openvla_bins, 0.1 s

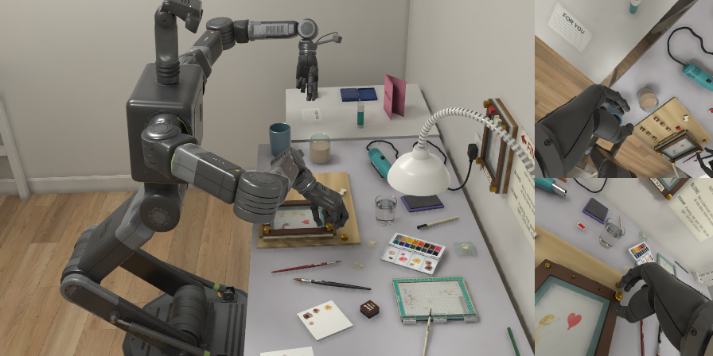R 170 124 1786, 5 85 53, 99 2 -13, 33, tips 15 23 124, 24 71 126, 6 70 125, -10 40 66, -21 39 59. L 148 -287 2183, -9 86 -49, -11 -50 -86, 23, tips 15 -27 124, 24 -66 125, 6 -66 125, -10 -40 66, -21 -39 59. Base. Camera 1117, -5 -85 -53

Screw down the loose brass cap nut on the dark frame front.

128 128 128 126 96 108 88 128 128 128 128 128 128 128 128 128 128 128 128 128 128 128 128 128 128 128 128 128 62 128 128 128 128 128 128 128 128 128 128 128 128 128 128 128 128 128 128
